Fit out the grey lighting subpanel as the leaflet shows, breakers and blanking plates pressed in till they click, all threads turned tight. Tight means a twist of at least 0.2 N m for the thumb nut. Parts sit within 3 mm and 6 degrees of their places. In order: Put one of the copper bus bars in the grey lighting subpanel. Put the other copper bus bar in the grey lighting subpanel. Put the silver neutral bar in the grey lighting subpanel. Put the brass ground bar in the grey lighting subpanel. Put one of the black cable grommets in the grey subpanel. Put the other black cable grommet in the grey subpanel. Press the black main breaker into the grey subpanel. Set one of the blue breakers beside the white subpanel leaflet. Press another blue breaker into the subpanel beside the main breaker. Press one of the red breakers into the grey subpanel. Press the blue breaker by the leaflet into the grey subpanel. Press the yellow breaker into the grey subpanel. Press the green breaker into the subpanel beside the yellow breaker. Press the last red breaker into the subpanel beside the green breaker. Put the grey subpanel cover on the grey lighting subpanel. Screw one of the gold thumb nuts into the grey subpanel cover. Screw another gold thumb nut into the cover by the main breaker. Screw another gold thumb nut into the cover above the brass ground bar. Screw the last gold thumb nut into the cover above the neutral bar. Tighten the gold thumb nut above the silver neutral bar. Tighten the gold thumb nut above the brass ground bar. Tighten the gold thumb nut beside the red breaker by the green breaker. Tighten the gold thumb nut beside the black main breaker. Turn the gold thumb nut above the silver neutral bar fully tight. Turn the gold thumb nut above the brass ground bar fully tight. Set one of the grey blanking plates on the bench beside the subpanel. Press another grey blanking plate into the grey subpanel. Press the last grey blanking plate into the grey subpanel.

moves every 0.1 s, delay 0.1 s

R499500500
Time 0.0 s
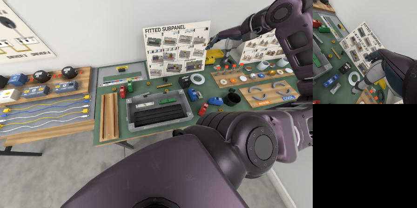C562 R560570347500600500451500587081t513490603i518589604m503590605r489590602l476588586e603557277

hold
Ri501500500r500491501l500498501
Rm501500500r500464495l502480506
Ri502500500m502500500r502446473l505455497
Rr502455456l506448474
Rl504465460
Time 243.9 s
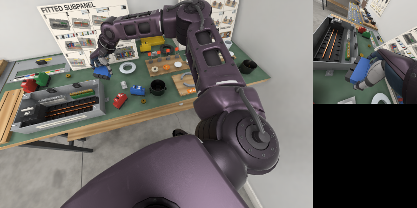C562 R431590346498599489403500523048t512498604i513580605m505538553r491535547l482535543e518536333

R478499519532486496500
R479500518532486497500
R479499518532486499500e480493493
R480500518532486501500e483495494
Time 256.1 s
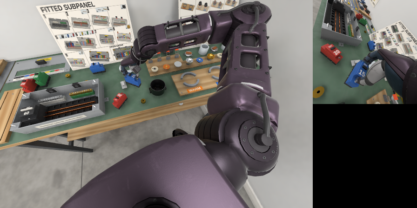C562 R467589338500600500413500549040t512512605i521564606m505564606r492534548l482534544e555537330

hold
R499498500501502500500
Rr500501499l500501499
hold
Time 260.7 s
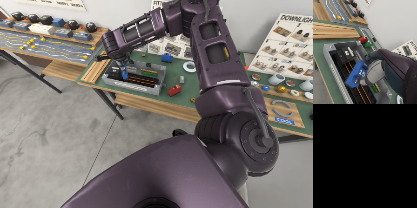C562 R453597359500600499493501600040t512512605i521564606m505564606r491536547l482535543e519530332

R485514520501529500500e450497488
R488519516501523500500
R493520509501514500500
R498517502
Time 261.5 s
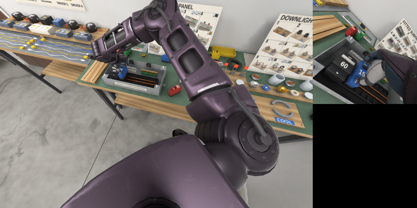C562 R448607366500600500526500596040t512512605i521564606m505564606r491536547l482535543e502534329

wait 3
R498501499
R497504500
R497506499
R498506499
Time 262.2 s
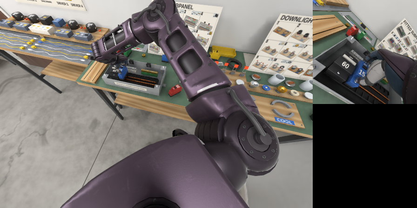C562 R447609366500600500526500596040t512512605i521564606m505564606r491536547l482535543e501536329

R499506498
R500506498
hold
hold
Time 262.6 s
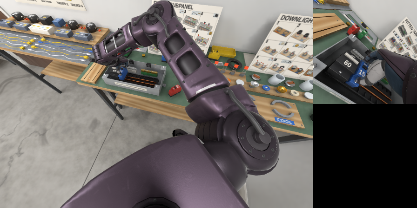C562 R447611366500600500527500596040t513512605i521564606m505564606r491536547l482535543e501538329

R499499499
hold
hold
R500502499t503521495i498488497m499490497
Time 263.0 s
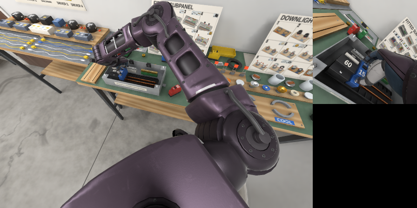C562 R447612366500600500526500596040t512512605i521564606m505564606r491536547l482535543e501538329

R500504499t503525495i498486497m499489497
R500505499t503526494i498485497m499487497
R500505498m500488497
R500507498
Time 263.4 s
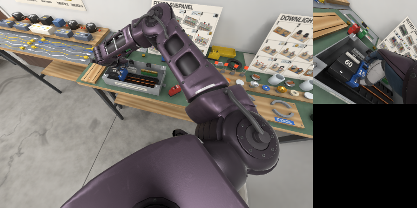C562 R447613367500600501526499596039t513512605i520563605m505563605r491536547l482535543e501539330

R500509498
hold
hold
R500504499
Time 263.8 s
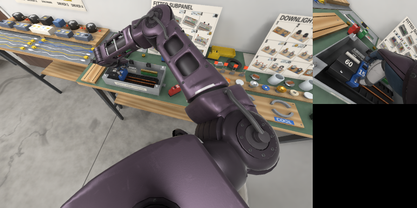C562 R447613367499600501526499596039t513512605i520563606m505563605r491536547l482535543e500539330

R500501499
R500497498500501499500
R500495498
Re498496499
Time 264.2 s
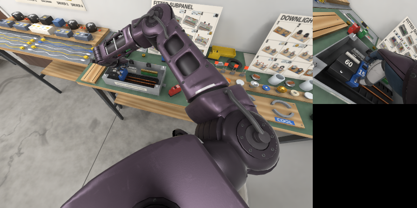C562 R447612366500600500527499596039t513512605i520563606m505563606r491536547l482535543e501538329

R500495498t501526494
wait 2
Rt501513498i500492498m500494498
R500496498t501500500i500499500m500499500
Rt500498500i500502500m500502500
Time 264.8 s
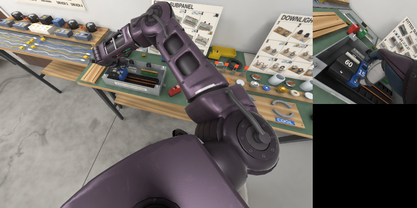C562 R447612366500600501527499596039t513512605i520563606m505564606r491536547l482535543e501538328

Rt500496500i499504500m500504500
Rt500491499i499511499m500511499r500500501l500500501
Ri500511499m500511499r500498505l501498502
Rt500495500i500507500m500507500r500499504l500498504
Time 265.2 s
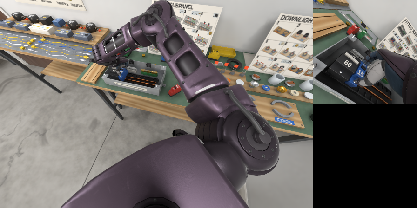C562 R447611366500600501527499596053t513506604i520571605m505571606r491536547l482535543e500537329

Rt499500500m500502500r500498504l500499503
R500500499t500501500i500499500r500500504l500500502
Rr500500504l501500501
R500494499500499500500t500501500l501500501
